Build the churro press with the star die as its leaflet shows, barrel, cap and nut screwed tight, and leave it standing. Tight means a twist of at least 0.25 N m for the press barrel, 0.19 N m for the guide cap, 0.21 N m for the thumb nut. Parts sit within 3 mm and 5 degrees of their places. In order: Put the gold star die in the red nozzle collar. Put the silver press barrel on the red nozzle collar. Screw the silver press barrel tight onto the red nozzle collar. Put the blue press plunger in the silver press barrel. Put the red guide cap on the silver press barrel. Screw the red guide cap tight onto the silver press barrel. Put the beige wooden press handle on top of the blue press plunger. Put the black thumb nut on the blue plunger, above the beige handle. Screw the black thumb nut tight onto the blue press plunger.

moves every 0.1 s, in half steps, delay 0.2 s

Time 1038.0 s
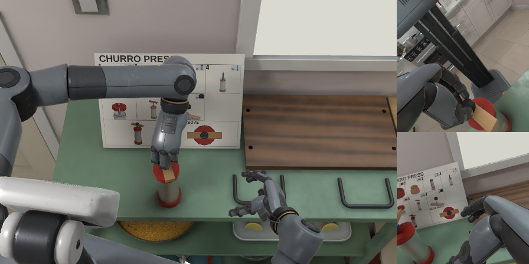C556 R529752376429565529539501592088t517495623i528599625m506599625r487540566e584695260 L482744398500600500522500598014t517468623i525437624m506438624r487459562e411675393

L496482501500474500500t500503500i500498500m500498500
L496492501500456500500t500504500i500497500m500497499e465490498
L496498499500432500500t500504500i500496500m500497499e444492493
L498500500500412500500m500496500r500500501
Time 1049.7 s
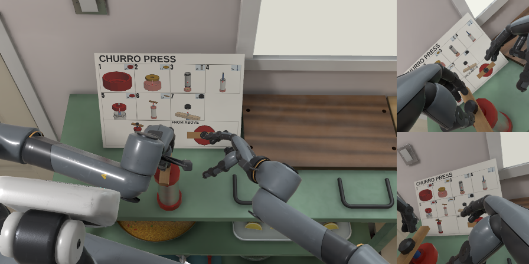C556 R510750402419558509512501599088t517495623i528599625m506599625r487540566e587694299 L483741394500600500487500401033t517478624i526428625m506428624r487460567e389697382

L500510500
L500512500
L500512498
L500510498
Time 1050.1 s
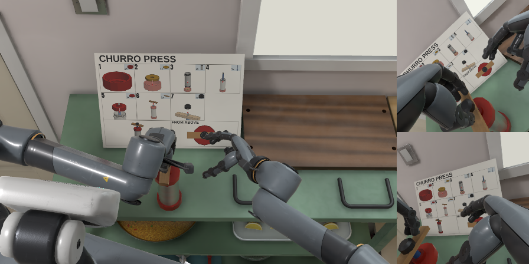C556 R510750402419558509512501599088t517495623i528599625m506599625r487540566e587694299 L484743394500600500487500401033t517478624i526428625m506428624r487460567e390698382

L500510500
L498508500
L498508500
L500508500
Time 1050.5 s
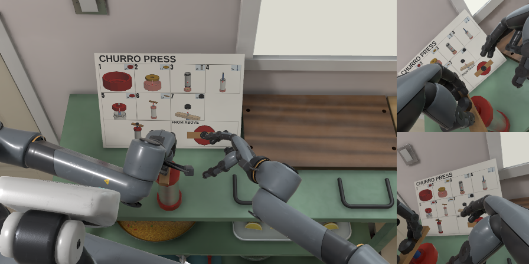C556 R510750402419558509512501599088t517495623i528599625m506599625r487540566e587694299 L484745394500600500487500401033t517478624i526428625m506428624r487460567e389699381

L500500500
hold
hold
hold
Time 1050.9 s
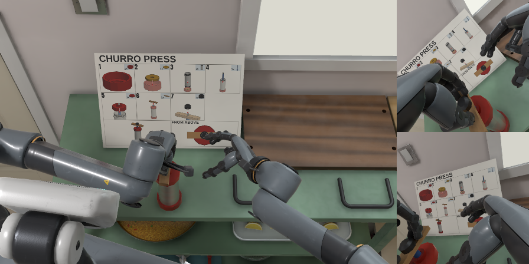C556 R510750402419558509512501599088t517495623i528599625m506599625r487540566e587694299 L484745394500600500487500401033t517478624i526428625m506428624r487460567e389699381

Lt500500499
hold
R494500501 Lt500494500i499506500m500505500
R480502503 L498498502t500492500m500510500
R470502505 L498498502t500491500i499506499m500505500
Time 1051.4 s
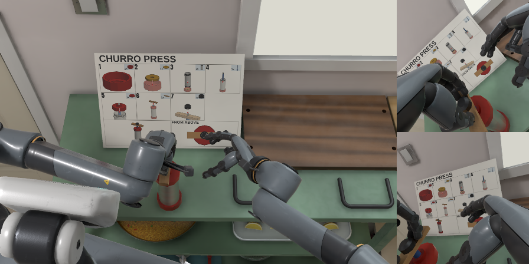C556 R510750402419558509512501599088t517495623i528599625m506599625r487540566e587694299 L484745394500600500487500401033t517478623i526428625m506428624r487460567e389699381

R466502505502500500500 Lt500496500i499506500m500499500
R466502504 Lt500496499i500504499m500503498r500500499
R468502503 Lt501490497i499507498m500508497r500500497
R468502505 Lt501487496m500509497
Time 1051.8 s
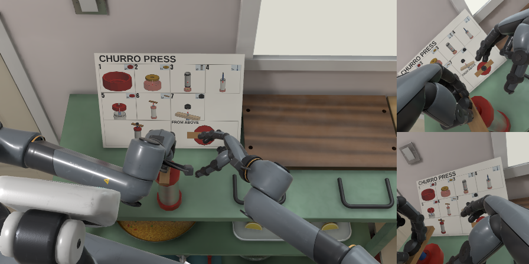C556 R503750403419558509512501599088t517495623i528599625m506599625r487540566e584701300 L483745394500600500487500401023t517472624i525434625m506432625r487460567e389699381

R468502505 Lt501486496i499508498m500509498r500500497
R474502504 Lr500500497
R486502502502500500500 Lr500500497
L500498500r500500497
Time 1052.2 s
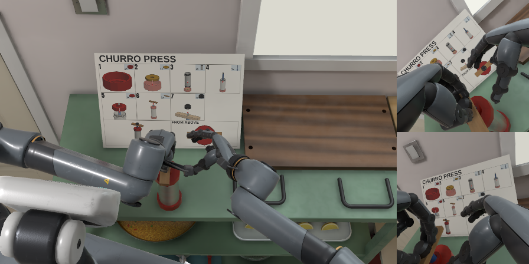C556 R496751404419558509512501599088t517495623i528599625m506599625r487540566e581706301 L483745394500600500487500401020t517471623i525436625m506434625r487460564e389699381

hold
Lr500500497
L500498500500506500500
L498498498500516500500
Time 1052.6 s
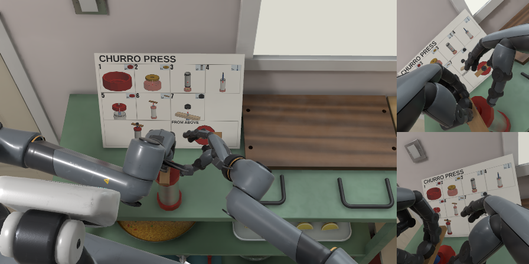C556 R496751404419558510512500599088t517495623i528599625m506599625r487540566e580707301 L483745395500600500487500401020t517471623i525436625m506435625r487460560e389699381

L498500498500534500500i500506498r500499498
L498500498498556500500
L498498498498572500500t501484495i499507498m500509496e439450488
L496498501500578498500t501482495i499508498r500498499
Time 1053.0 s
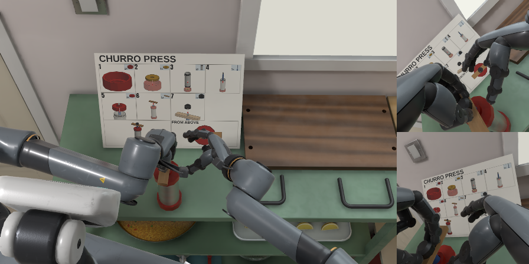C556 R496751404419558510512500599088t517495623i528599625m506599625r487540566e580707301 L483745394500600500468500405020t517471623i525436625m506435625r487460558e383695380

R500500498 L496498501500580498500t502480493i499510497m500511495
L498498500500578498500
L498498500500578498500m500510496
L498496502498578500500t501481494e495434509
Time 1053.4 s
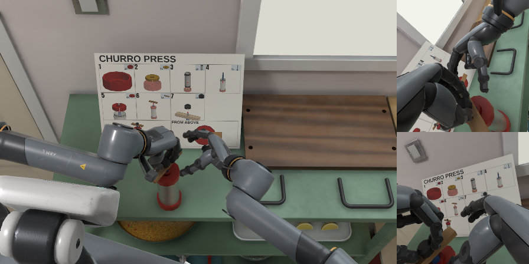C556 R495751404419558510512500599088t517495623i528599625m506599625r487540566e580707301 L483745394499600500421500438019t517471623i525436625m506435625r486458556e372684377

L498496502498578500500
L498496502500574498500
L499496504500574500500
L499498504500576500500
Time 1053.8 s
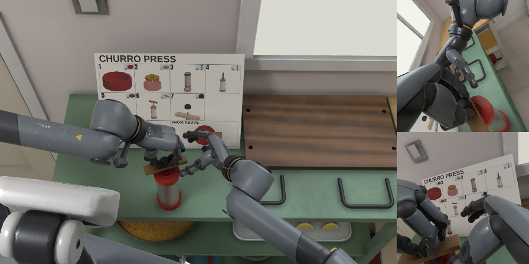C556 R496751404419558510512500599088t517495623i528599625m506599625r487540566e580707301 L482745394499600500400499492019t517471623i525436624m506435625r486457556e374671380

L500496500498578500500
L502496498498578500500
L502498500498580500500t500482494i499508497
Rt500503501 L502498500498580500500e563518526
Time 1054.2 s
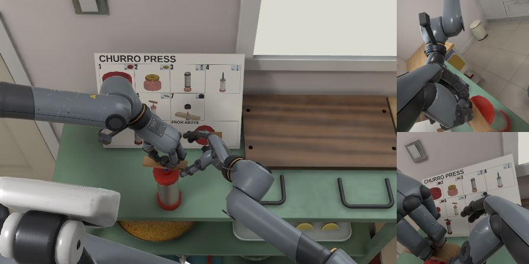C556 R495751403419558510512500599090t517492623i528599625m506599625r487540566e580707301 L482745395500600501412500547019t518471623i525436624m506435624r486457556e382671385

Rt500504501 L500498498498570502500t499480493i499509497
R500500500t500506502 L500500500500484500500t498481494
Rt500507502 Lt497481494i500507498
hold
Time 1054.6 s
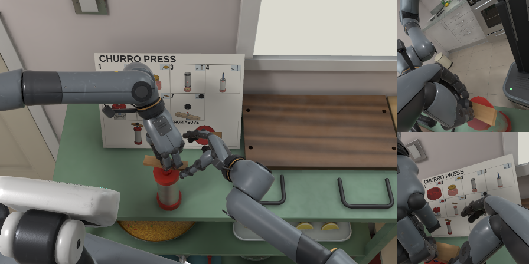C556 R496751404419558510512500599092t517491623i528599625m506599625r487540566e580707300 L482745395500600500443500582017t520470623i525438624m506435624r486457556e389674388

Rt500501500
hold
hold
hold
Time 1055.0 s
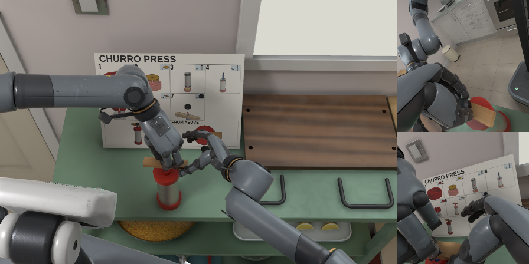C556 R495751403419558510512500599087t516495624i528599625m506599625r487540566e580707301 L482745395501600500430501571018t517470623i525438624m506434625r486457556e387673387

Rt501500500
Lt500482495i500505499m500511496
L502498498t501476491i499509498m500515494
L506496497500500502500t501475490
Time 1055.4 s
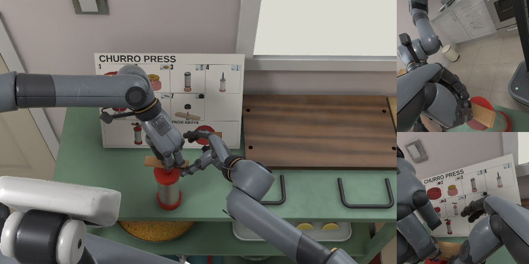C556 R495751403419558510512500599088t517495624i528599625m506599625r487540566e580707301 L482745395500600500430500571018t517470623i525438624m506434625r486457556e387673387

L506496499t501474490i499510497m500516493
Lt501470488i499512496m500518492
Lt502467486i499514495m500520491
L500500500500502500500t503464483i499516494m500522490
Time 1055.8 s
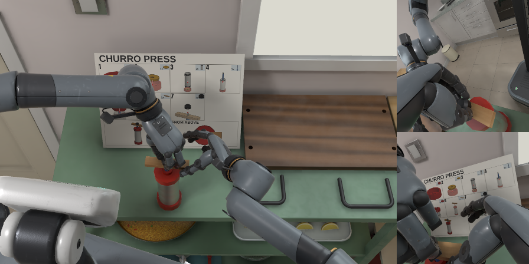C556 R496751403419558510512500599089t517494623i528599625m506599625r487540566e580707301 L483745395499600500429500571017t517470623i525438624m506434625r486457556e387673387

L500500500500514500500i499515494
L502498500500524500500
Rt500502500 L502498500500530500500
L502498498500532500500
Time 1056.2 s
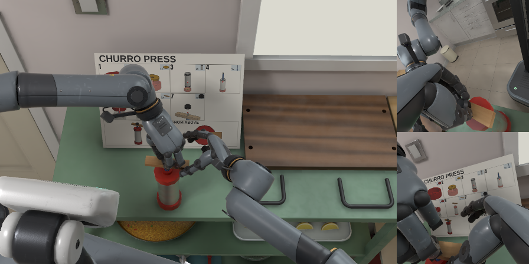C556 R495751403419558510512500599090t517493623i528599625m506599625r487540566e580707301 L482745395500600500434499575016t517470623i525439624m506435625r486457556e389674388

Rt499505501 L500500498500532500500
L500500498500530500500
Rt499506502 L499500496500520500500
Rt500507502
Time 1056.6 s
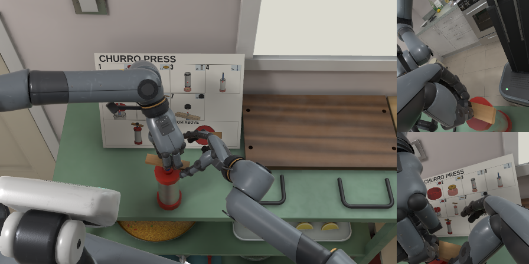C556 R495751403419558510512500599091t517491622i528599625m506599625r487540566e580708300 L483745396500600501452499588016t520470623i525439624m506436624r486457556e395676390

Rt500508502 Lt498464483m500518491
Rt500509502
Rt500509502 L500500500500500500500
Rt500509502
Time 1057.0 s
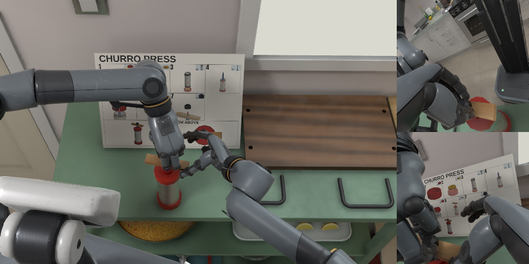C556 R495751403419558510512500599091t517492623i528599625m506599625r487540566e580707300 L482745396500600501457499590015t520470623i525439624m506437624r486457556e395676390

hold
hold
R516498499t500506502i500501500m500502500 L499498494t497468486i499512495m500516492
R530496497t500505502i500502500 L501496494498504498500t498486496i500505499m500507498
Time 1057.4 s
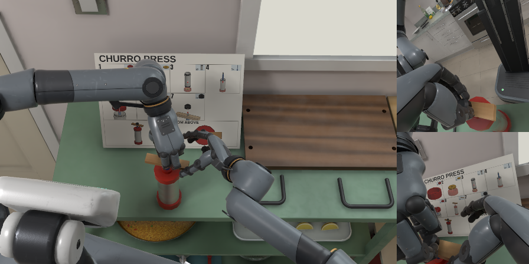C556 R495751403419558510512500599089t517494624i528599625m506599625r487540566e580707300 L482745396500600501457499590015t520470623i525440624m506437624r486457556e395676390

R540494498 Lt500501500i500499500m500499500
R542494497t500505501 L501498496t500501500i500499500
R542492497t500501500 L500498498t500501500i500499500m500499500
R539490494t500496499 L498494500t500501500i500498500m500499500
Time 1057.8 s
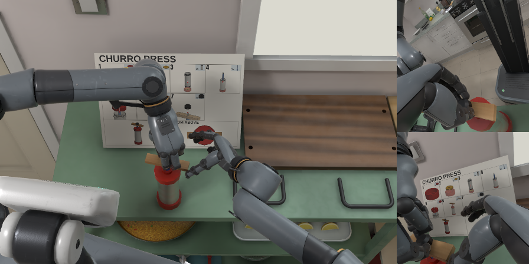C556 R502750403419558510512500599087t517497625i529601625m506601625r487540566e584701299 L483745395500600500458500591019t520472624i525438624m506435625r486457556e395676390

R536484494t500494499 L500474500t500504500i500496500m500496500
R533480493 L498454498500496502500t498510499i501488500m500489499r500501505
R537480480500502500500 L482452503495482505500t497515499i502483500m500485499r500503506
R543488463500504498500 L467460507491464510500t497516500i502481500m500483500r500502508
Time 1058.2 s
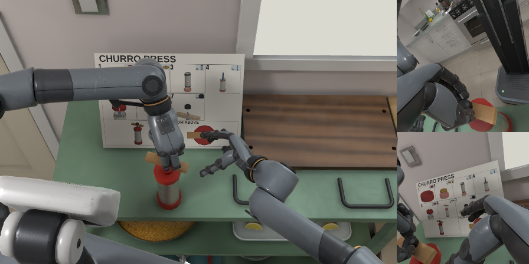C556 R510747402419558510512500599090t517494624i529601625m506601625r487540566e588692297 L483741395500600500458500591025t520475624i525435624m506432625r486457556e394674390

R540502447499512496500 L453476512486446514500t498517500i502482500m500483500e444474481
R536510437497520494500 L447492513483436517500t499517500i502483500m500483500r500500504e440476477
R537516431497522494500 L441498514481430517500t500514500i501487500m500487500e436480470
R536518433499520494500 L439500514480430515500t500509500i501492500e435478464
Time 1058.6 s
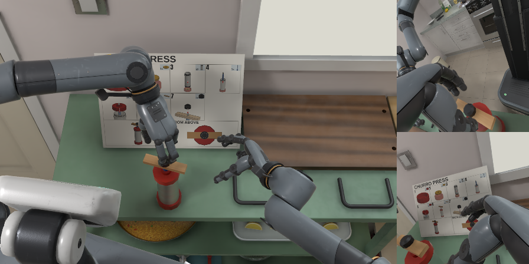C556 R519746393421559515519500598092t517493624i529601625m506601625r487540566e589692282 L475734397493599491432501573066t517494623i527412625m506411625r487460565e383669386

R534520438499520494500 L438502516477430510500r500500501e432480456
R531520442499518494500 L438502516477430506500e435476452
R523516454499512496500 L440502516474428504500
R515510469500508498500 L442500516474430504500
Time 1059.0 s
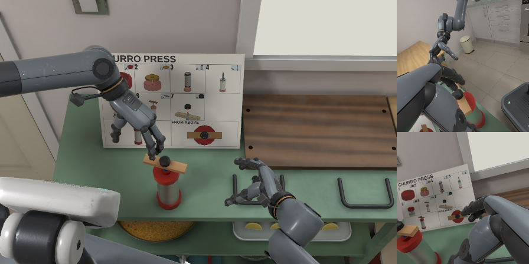C556 R527750380427563526534500594092t517493624i529601625m506601625r487540566e584697261 L462734399493595471404501527088t517506623i528401625m506401625r487460566e369664376

R510506484 L438502516476430500500
L434508515477430496500
L437522512476430492500
L443534511478430487500
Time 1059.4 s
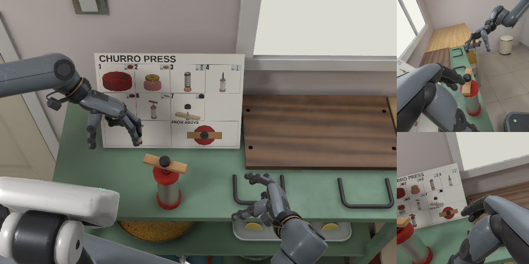C556 R530752374430565530539499592092t517493624i529601625m506601625r487540566e582697255 L449734402513588455404500473088t517506623i528401625m506401625r487460567e357658363

L447542509481430483500
L454542505485436482500
L468532503490454489500
L484516501495476495500
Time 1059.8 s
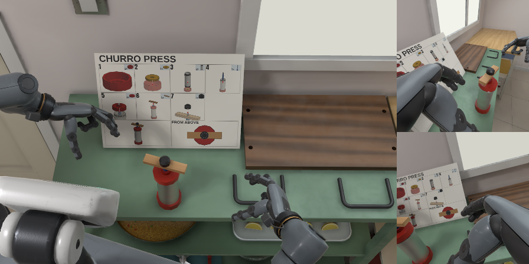C556 R530752374430565530538500592092t517493624i529601625m506601625r487540566e582697255 L438741404546577457431501428088t517506623i528401625m506401625r487460567e351655352

L492508501499488496500
L494508501499490496500
L494510499497488496500
L492508501497488496500
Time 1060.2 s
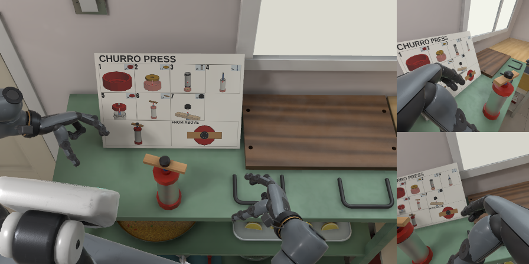C556 R530752374430565530538500592092t517493624i529601625m506601625r487540566e582697255 L435745405558574464446502416088t517506623i528401625m506401625r487460567e350655350

L492508499497488496500
L492508499497488496500
L494508499499488494500
L492508499499488494500
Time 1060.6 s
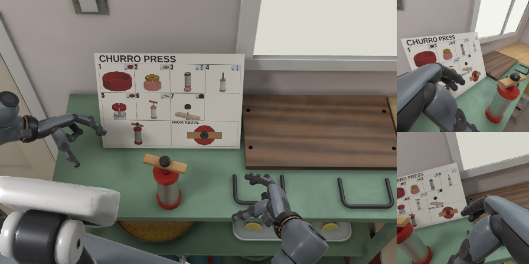C556 R530752374430565530538500592092t517493624i529601625m506601625r487540566e582697255 L434747405563571468454501411088t517506623i528401625m506401625r487460567e348657347

R500500500500502500500 L490508500497488496500
L488512500495482495500
L482520501494470491500
L482522499494470491500
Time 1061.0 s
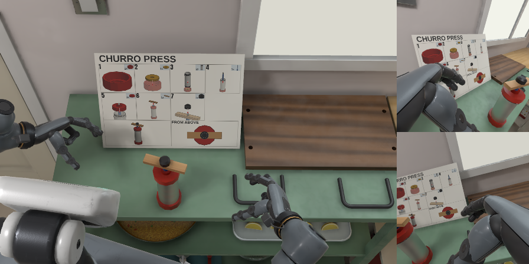C556 R530752374430565530539500592092t517493624i529601625m506601625r487540566e581698255 L432748405568568473463501407088t517506623i528401625m506401625r487460567e346661343

L488512500
hold
R500500502
L502500500
